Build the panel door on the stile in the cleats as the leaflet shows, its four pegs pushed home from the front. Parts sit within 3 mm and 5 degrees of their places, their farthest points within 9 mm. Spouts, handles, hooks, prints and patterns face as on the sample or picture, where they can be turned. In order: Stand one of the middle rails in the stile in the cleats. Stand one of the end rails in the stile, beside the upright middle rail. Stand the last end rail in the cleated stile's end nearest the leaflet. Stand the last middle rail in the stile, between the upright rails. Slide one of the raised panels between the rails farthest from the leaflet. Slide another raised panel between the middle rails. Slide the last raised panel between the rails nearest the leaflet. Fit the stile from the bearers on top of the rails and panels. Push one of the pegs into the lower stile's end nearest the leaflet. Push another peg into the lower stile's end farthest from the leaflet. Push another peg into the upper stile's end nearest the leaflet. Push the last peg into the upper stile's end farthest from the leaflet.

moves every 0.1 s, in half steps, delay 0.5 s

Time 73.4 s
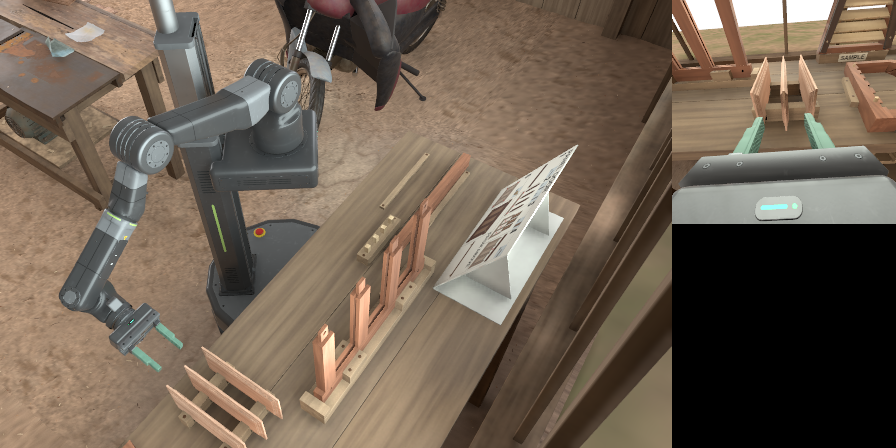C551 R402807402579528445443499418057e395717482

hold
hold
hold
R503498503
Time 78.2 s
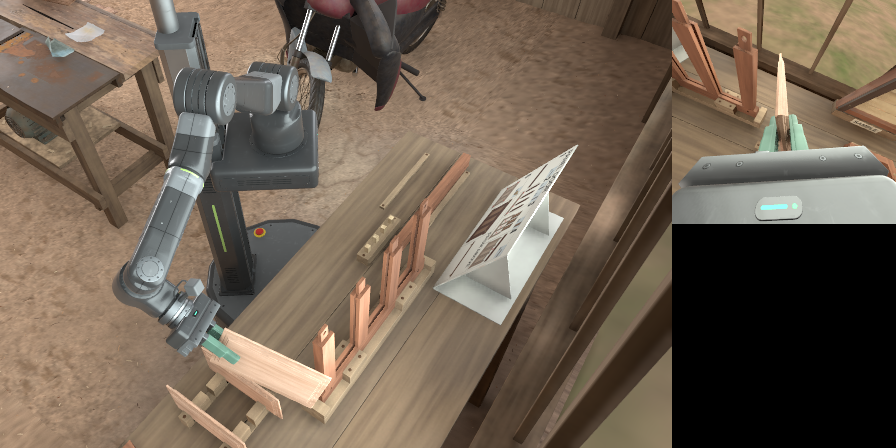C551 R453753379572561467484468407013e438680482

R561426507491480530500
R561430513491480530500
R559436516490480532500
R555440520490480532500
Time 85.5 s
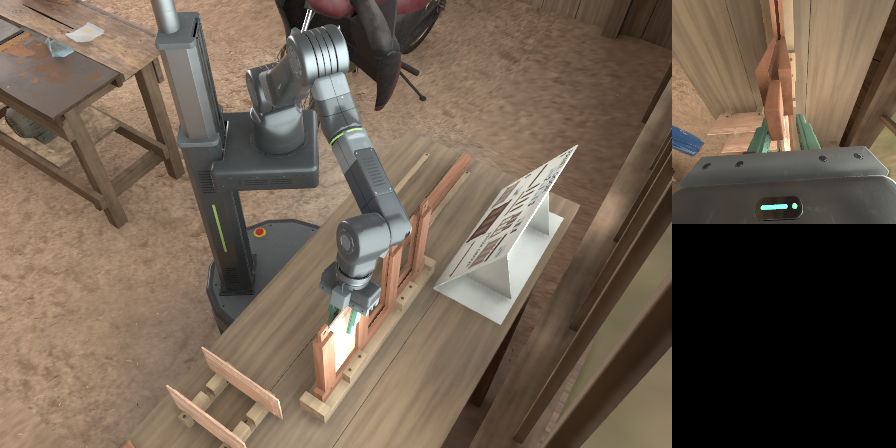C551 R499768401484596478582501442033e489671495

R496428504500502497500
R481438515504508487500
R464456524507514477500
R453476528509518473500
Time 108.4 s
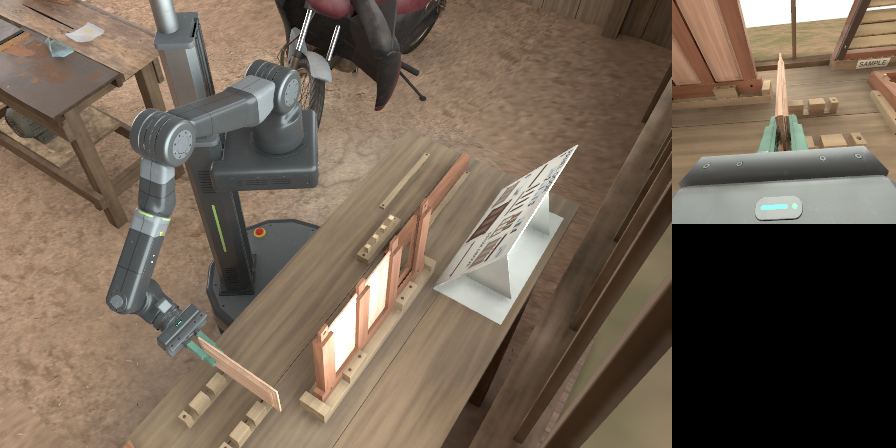C551 R431796402579532448446497416013e412699479

R546434547498474528500
R549434545498474528500
R553432543498474528500
R557432541498474528500
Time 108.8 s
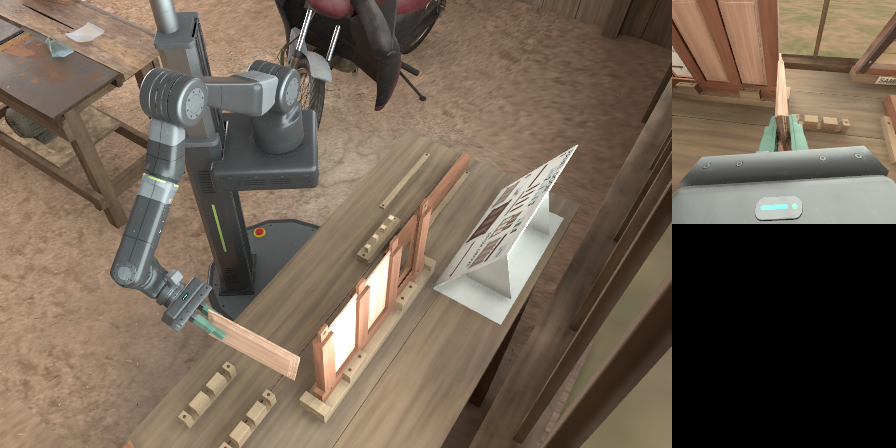C551 R439782410580546461462488408013e422679487

R561430540497474530500
R565426538496476529500
R568424538496476529500
R570424537496476529500
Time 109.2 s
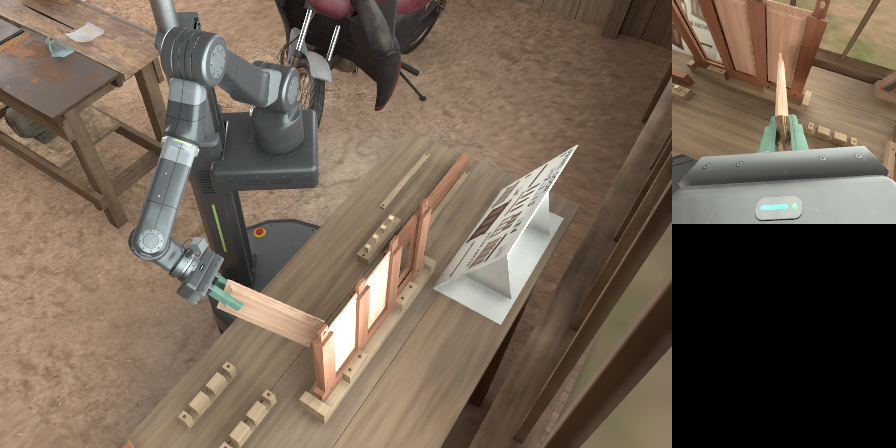C551 R449768419574563475484481403013e435664497

R570424537496476529500
R570422537495476526500
R568420538495476526500
R568422538494478527500
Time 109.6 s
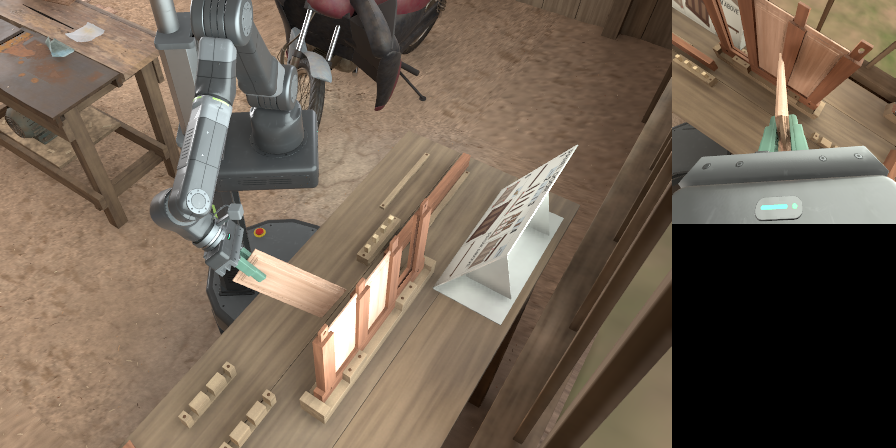C551 R463751429560579488509478403013e449651511

R567422539494478527500
R568422538494478527500
R568422535493478529500
R571424532491478530500
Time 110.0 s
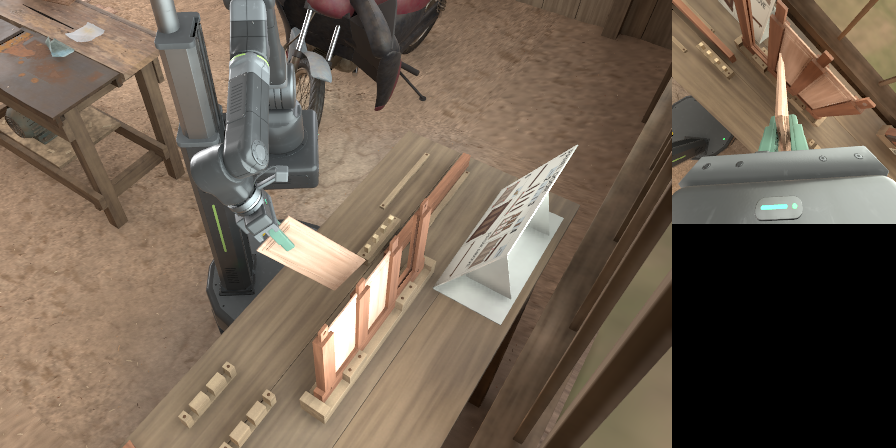C551 R476737435545589494528479407013e459644525

R574428529490478529500
R579436526488478527500
R587444523488476527500
R594454521490476526500
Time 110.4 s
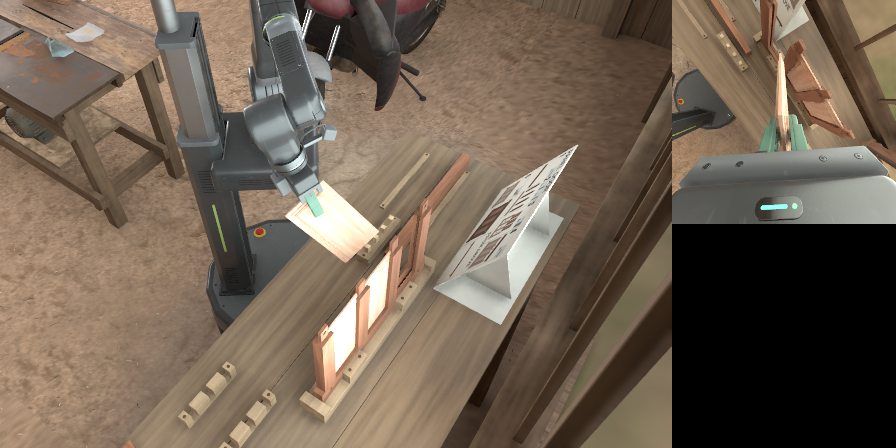C551 R491720443526597495548483414013e466641537

R600466518488476525500
R597480518490478523500
R589494519490480520500
R570506515492484515500
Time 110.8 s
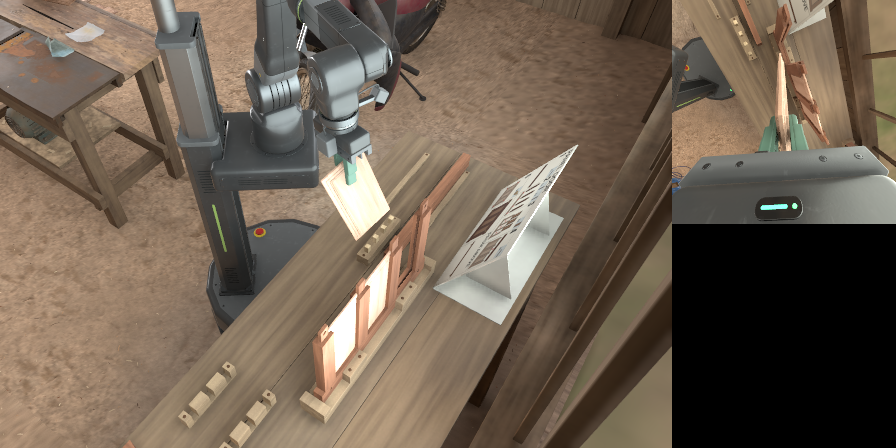C551 R507706449504599490564490424013e473640541

R542514511496490507500
R517512505497496503500
R503510503
hold
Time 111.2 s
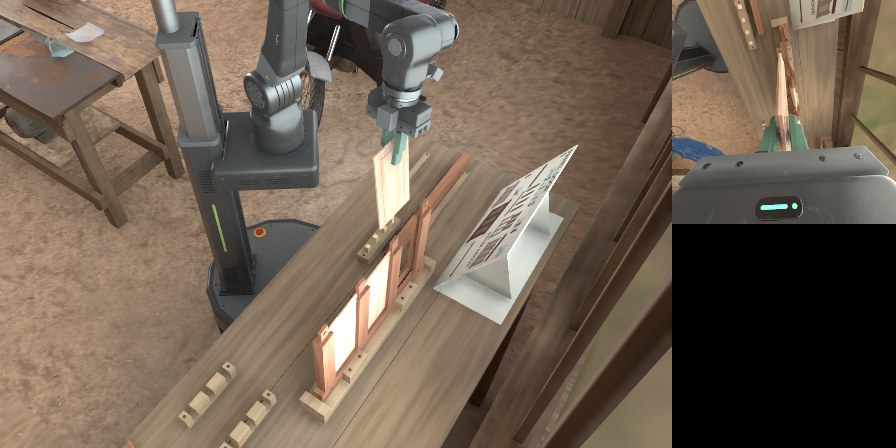C551 R528700452488598482578498437013e484643539

R499500504
hold
hold
hold
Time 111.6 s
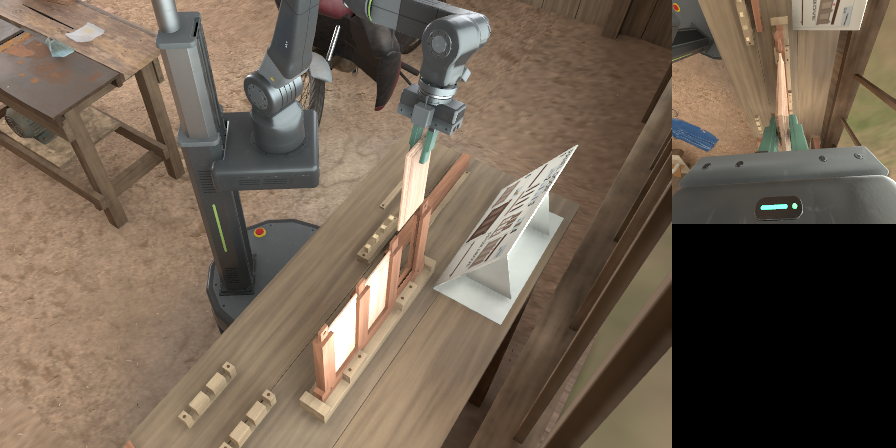C551 R536703454484596477581500442013e488645539

hold
hold
R494498503
R493498502
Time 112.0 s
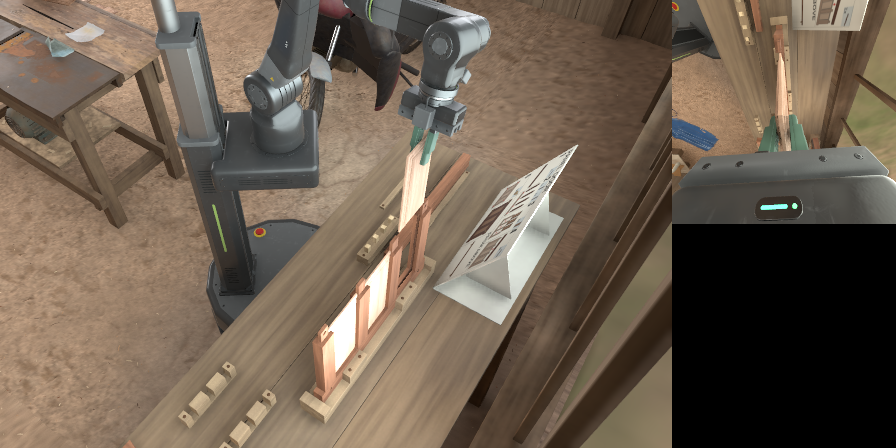C551 R537703454484596478581500442013e488645539

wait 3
R500512503
R500526503
R500538503
R497540503
R497534503
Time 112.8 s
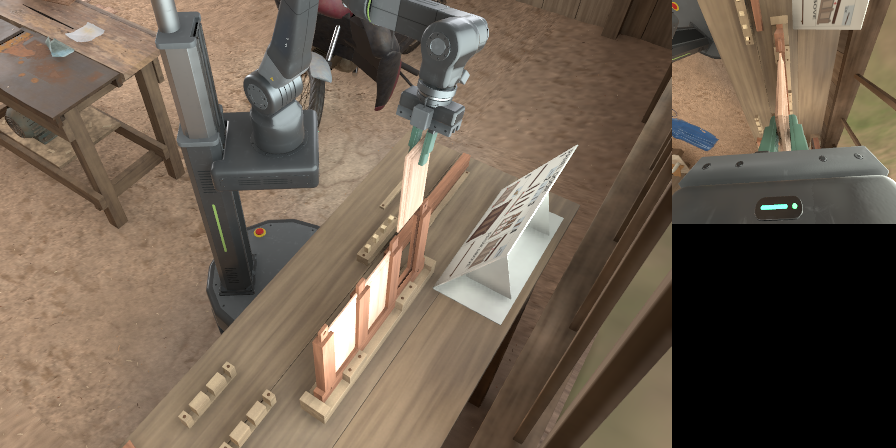C551 R536703454484596478581500442013e488644539

R497524503
R497514503
R497506503
R499502501
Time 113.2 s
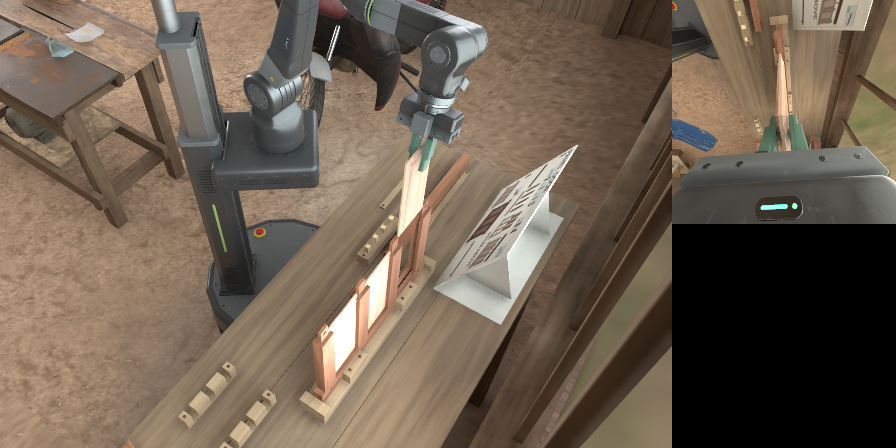C551 R536710454484596478581500442013e488645538

hold
hold
hold
R499520504
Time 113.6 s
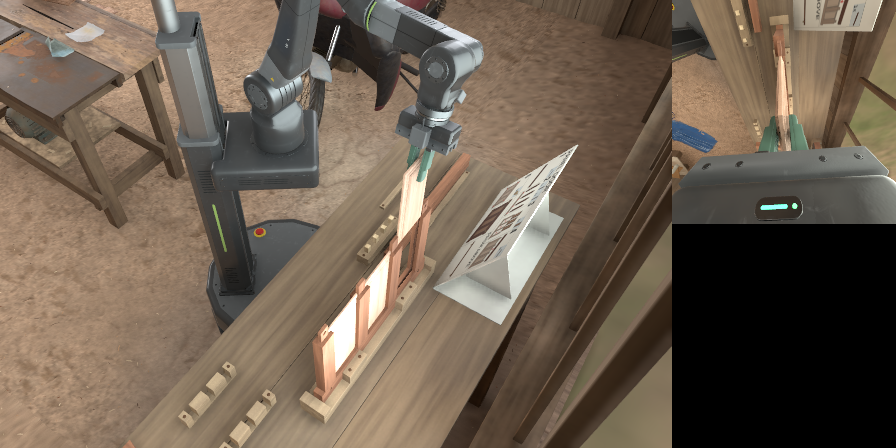C551 R536715454484596478581500442013e489645538

R497546503
R497566503
R497576503
R499582504
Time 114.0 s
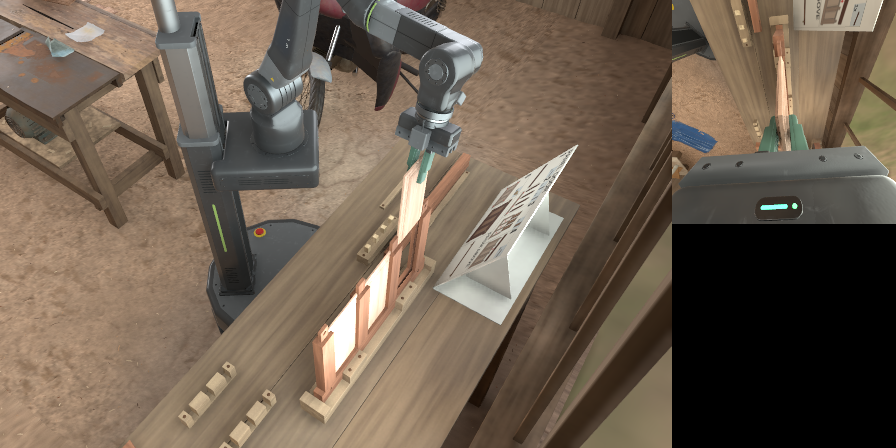C551 R536716454484596477581500442013e489645538

R499580501
R497580503
R497582503
R497580503
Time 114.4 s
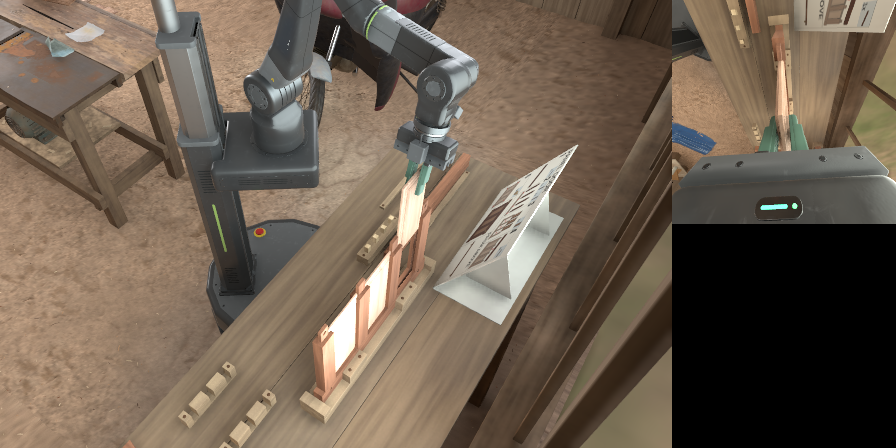C551 R536729454484596478581500442013e491646536

R497578503
R497572503
R499562501
R497544503
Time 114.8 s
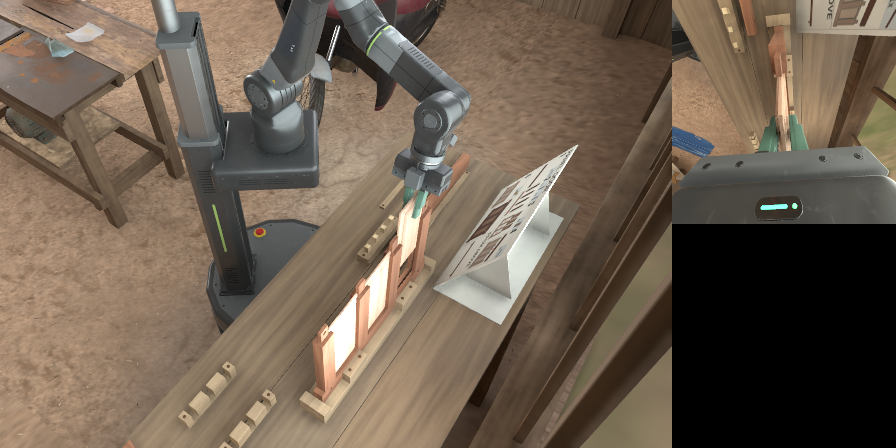C551 R536747454484596478581500442013e495649532

R497526503
R497512503
R499504501
R499500501
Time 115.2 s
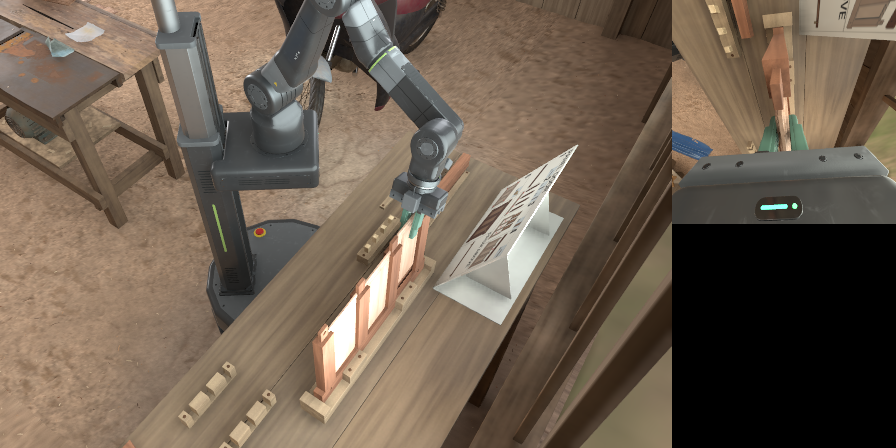C551 R536763454484596478581500442013e500654527

hold
hold
R499500501500500500532
hold
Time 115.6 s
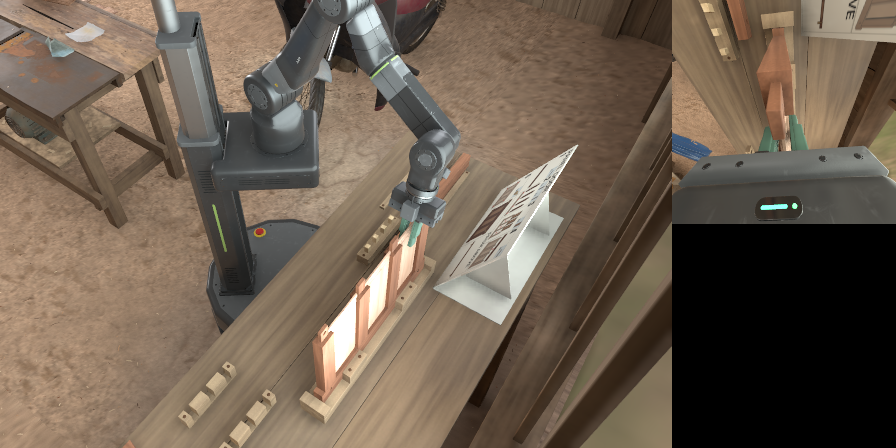C551 R536767454484596478581500442013e502655526

hold
hold
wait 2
R497486503
R497464503
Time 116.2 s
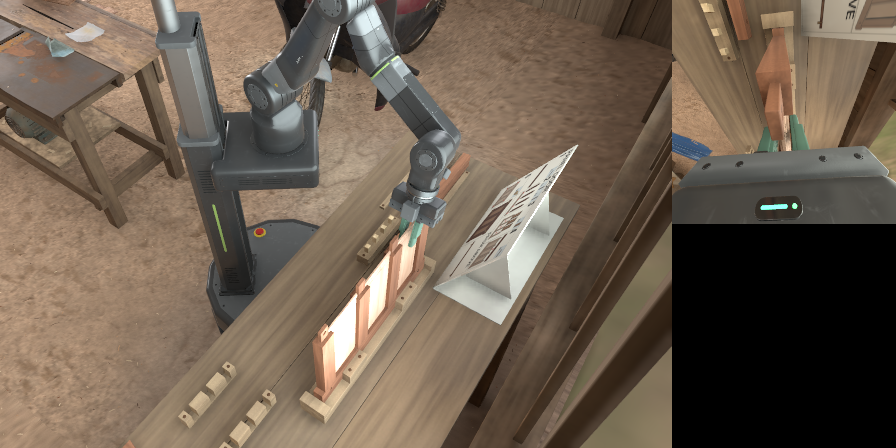C551 R536768454484596478581500442037e502655526

R497444503
R499430501
R488428513
R466434531501502499500
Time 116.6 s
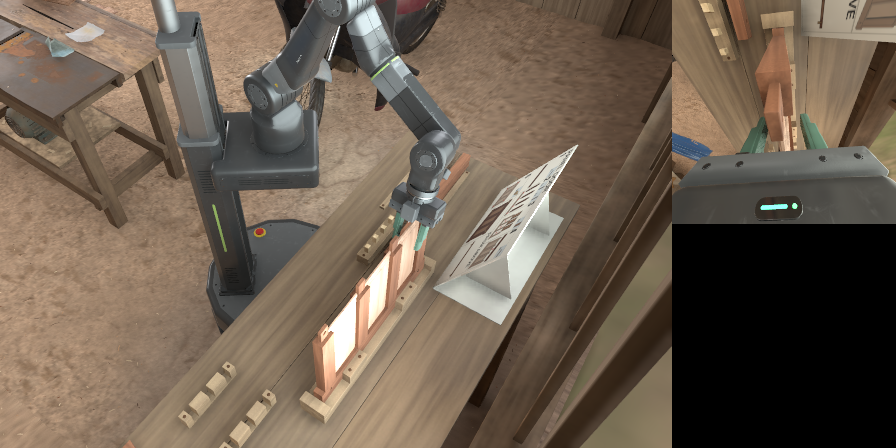C551 R536768454484596478581500442045e502655526

R452456556501502496500
R448488577503502494500
R470522589505502494500
R500546589508502494500
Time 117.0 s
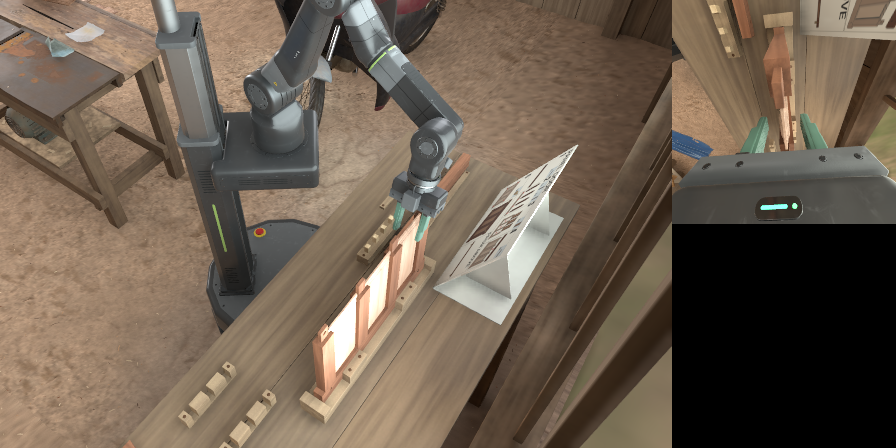C551 R536755454484596477581500442045e496650531

R524560584508500494500
R536566579507500495500
R543566577507500495500
R546566574510498495500
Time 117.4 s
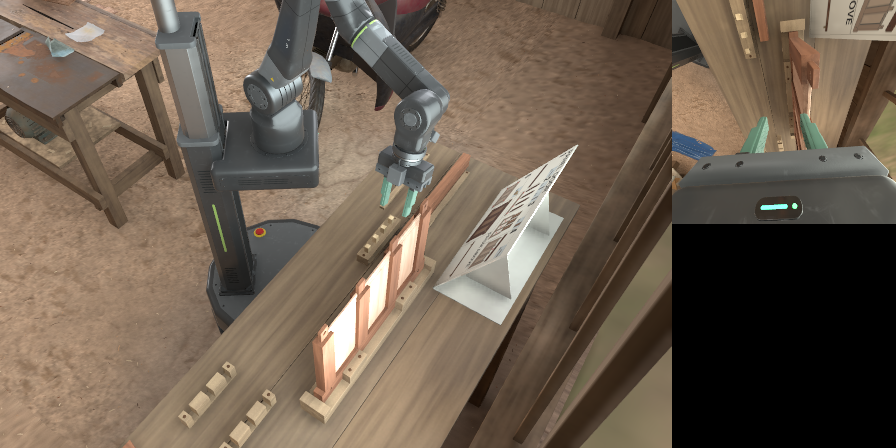C551 R526749467487597479581498441045e486643542

R546566574510498495500
R547566573507498495500
R549564574507498495500
R549564574508500494500
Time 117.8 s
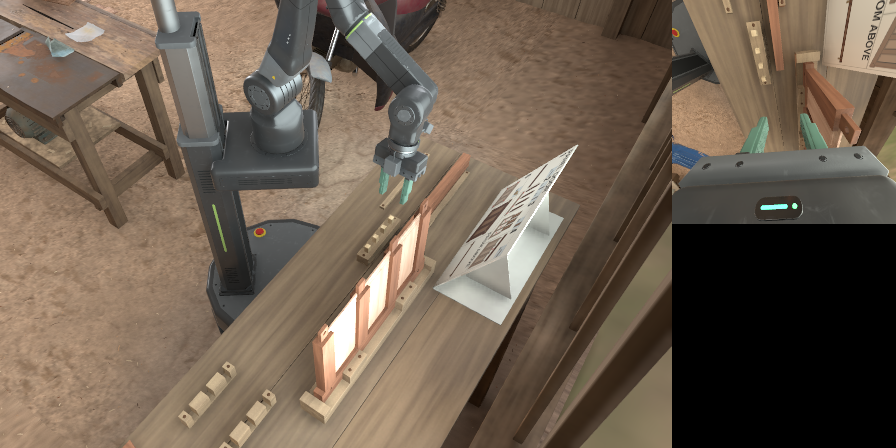C551 R532762484490598484580498440045e491644544

R550562573508500494500
R551560574508498494500
R551560574508498494500
R550562573507500495500
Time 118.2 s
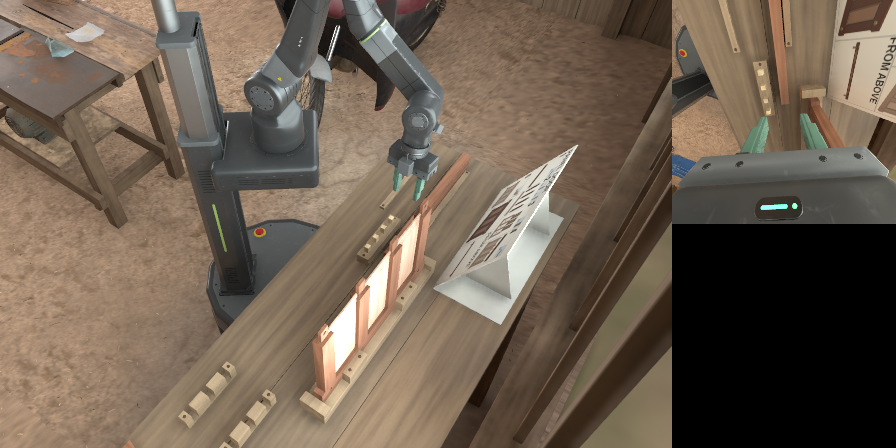C551 R542777500493599490581499441045e503649546

R542564563507500495500
R532562551
R520550534503500497500
R509536519503500497500
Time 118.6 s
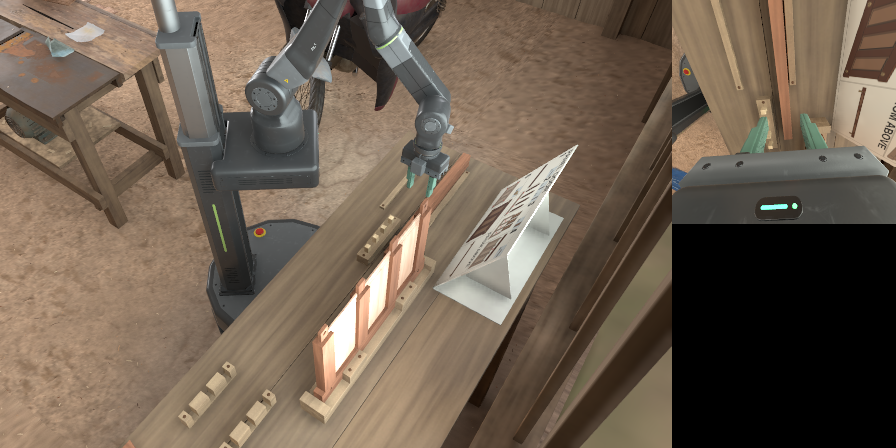C551 R555792518497600496582500442045e516656549

R502522507
R499510501
R499504501
hold
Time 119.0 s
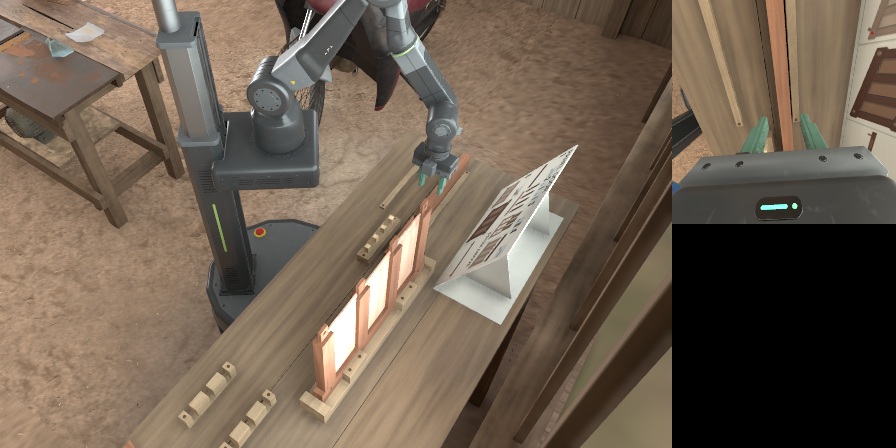C551 R562804528499600499582500442045e528664553

hold
hold
hold
hold
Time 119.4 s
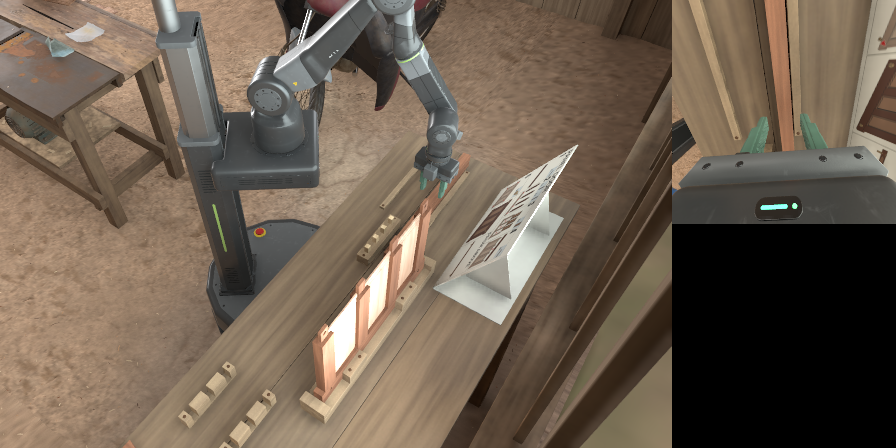C551 R563809530500600500582500442045e530667553

R499498499
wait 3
R499520501
R500542500
R500554500
R500554500
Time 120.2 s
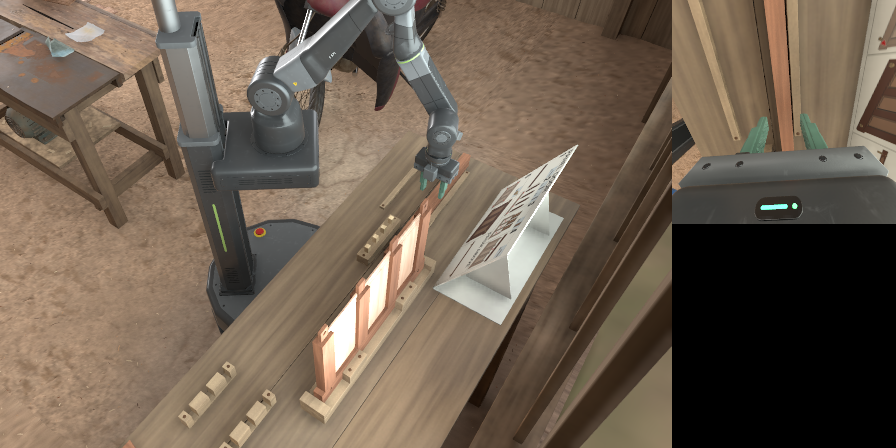C551 R563809529500600500582500442045e530667553

R499542501
R497528500
R497516500
R499508501
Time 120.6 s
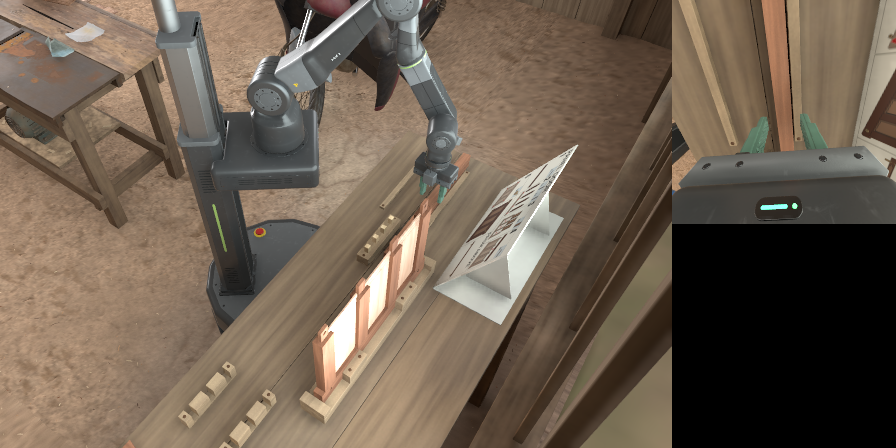C551 R564816529500600500582500442045e535672552

R499502501
hold
hold
hold
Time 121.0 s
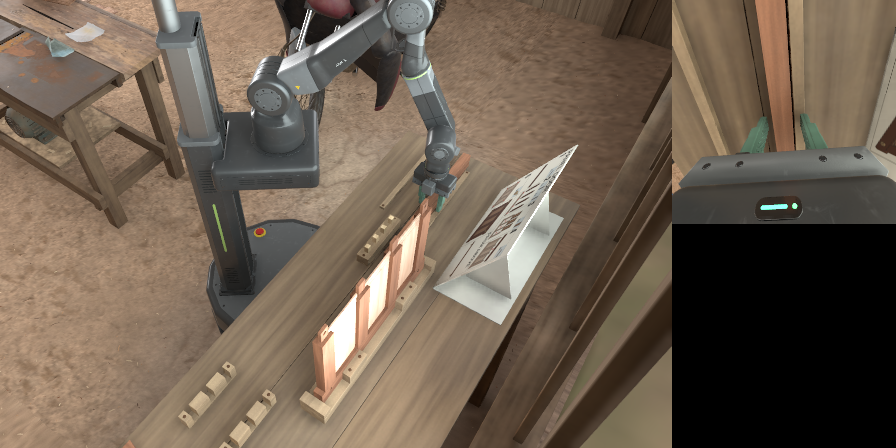C551 R564824529500600500582500442045e540678551

R499498501500500500460
R499498501500500500460
R499498501500500500460
hold
hold
R500500500500500500471
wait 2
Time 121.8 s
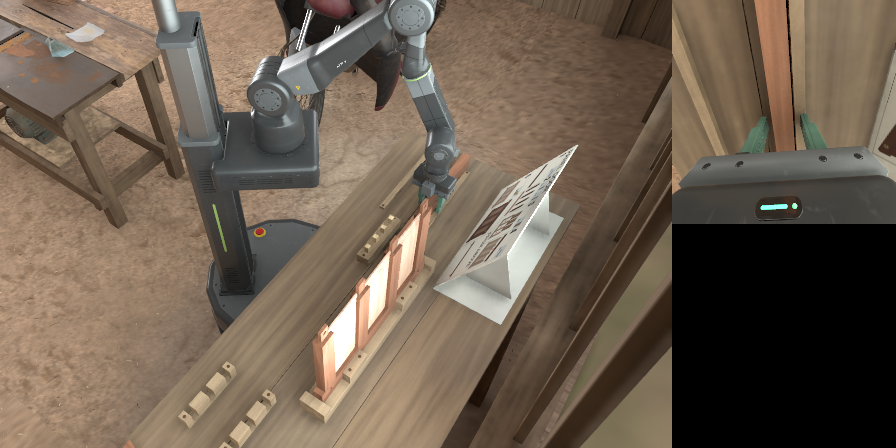C551 R564824529500600500582500442045e540678551

R499488499
R499468499
R494444497
R490428493
R478422477
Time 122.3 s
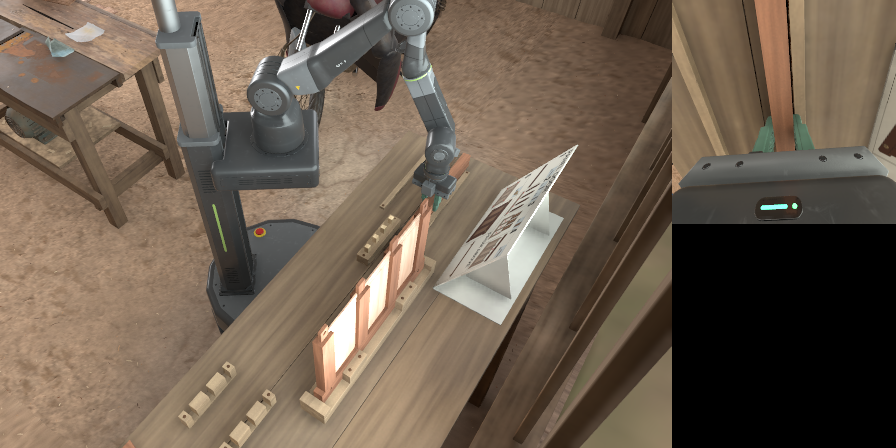C551 R564824529500600500582500442024e540678551

R464420456
R451420441
R445422436
R440426435
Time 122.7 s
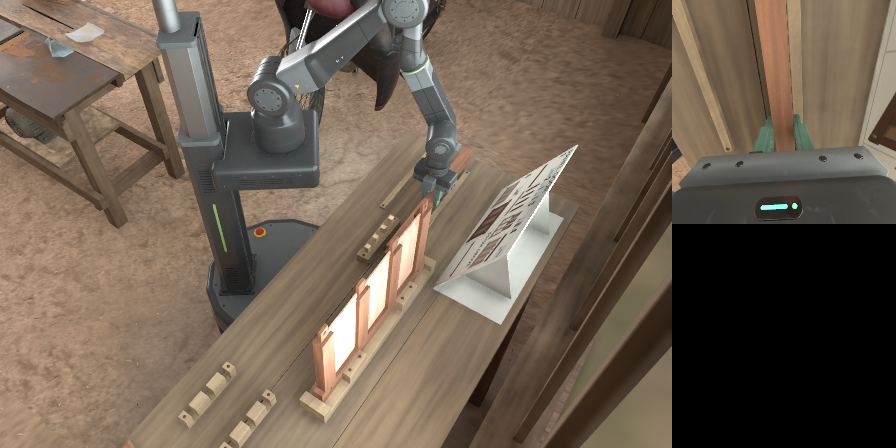C551 R563814528500600500582500442024e533670551

R440428435499502501500
R443428432
R445428430
R446428432
